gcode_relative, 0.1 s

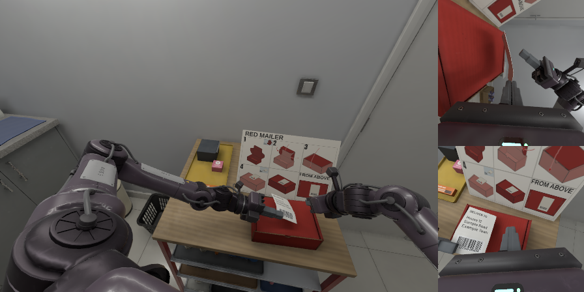R 624 55 1014, 35 46 -82, 79 -61 -1, 0. L 510 119 1008, 52 -82 -26, 14 -22 97, 0. Base. Head 40 38. Camera 122 58 1571, 60 51 -62, 64 -76 0

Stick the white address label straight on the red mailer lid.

T1 G91 G1 X0.0 Y0.0 Z0.0 A0.0 B0.0 C0.0 S0.1
